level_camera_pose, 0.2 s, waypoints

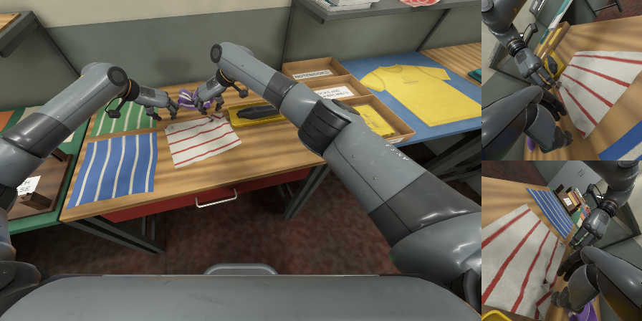R -115 464 565, -7 96 26, -97 -1 -23, 31, tips 16 23 124, 26 70 124, 6 71 124, -13 40 67. L -280 462 523, -7 96 26, -96 1 -28, 30, tips 17 -24 124, 26 -70 124, 6 -70 124, -13 -40 67. Base. Head 0 55. Camera 1304, 0 82 57, 100 0 0
R471616391493596526403499477031t500500500i500500500m500500500r500500500 L430616381493596526404501472030t500500500i500500500m500500500r500500500 B500500500 E500500

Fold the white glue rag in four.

R472615391496597524402500482031 L431614379492597523406500466030m500501500
